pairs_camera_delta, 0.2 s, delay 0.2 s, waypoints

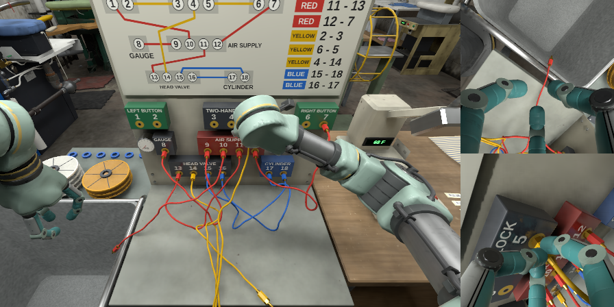R 53 -80 625, 1 -12 99, -2 99 12, 3, tips 0 3 137, 12 6 146, -11 6 145. L -357 138 466, -13 72 68, -93 -33 17, 26, tips 0 21 146, 18 -10 146, -18 -11 146. Base. Head 0 40. Camera 1536, 0 -76 -65

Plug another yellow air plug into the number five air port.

R: position x=+2 y=-8 z=+5 rotation rx=+1.3 ry=+0.3 rz=+0.1 grip=+20 thumb thumb_x=+0 thumb_y=+9 thumb_z=-7 index index_x=-31 index_y=-17 index_z=-27 middle middle_x=+31 middle_y=-18 middle_z=-27 | L: position x=+0 y=-1 z=+3 rotation rx=+0.3 ry=+0.6 rz=+0.4 thumb thumb_x=+0 thumb_y=+0 thumb_z=+0 index index_x=+1 index_y=+0 index_z=+0 middle middle_x=+0 middle_y=+0 middle_z=+0 | base forward=+0 left=+0 turn_left=+0.0 | head pan=+0.3 tilt=+0.0
